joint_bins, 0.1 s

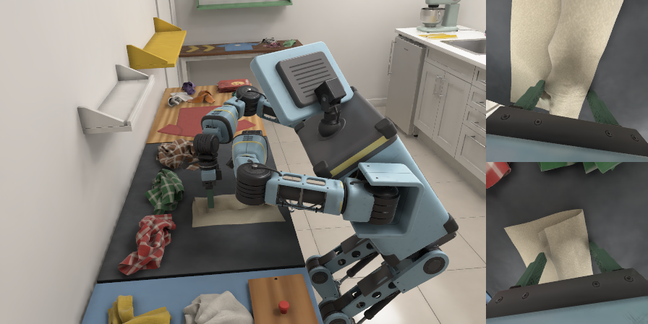R joints 143 28 -110 96 109 -69 61, 544 -94 826, 0 17 -99, 2 -99 -17, 83. L joints 132 -9 -91 91 -82 98 -78, 384 -99 825, 0 18 -98, 2 -98 -18, 82. Torso joints 269. Base. Camera 476 1108 1600, -4 -88 -46, -100 7 -4

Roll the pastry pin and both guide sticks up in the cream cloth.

128 128 128 128 128 128 128 192 128 128 128 128 128 128 128 190 128 128 128 128
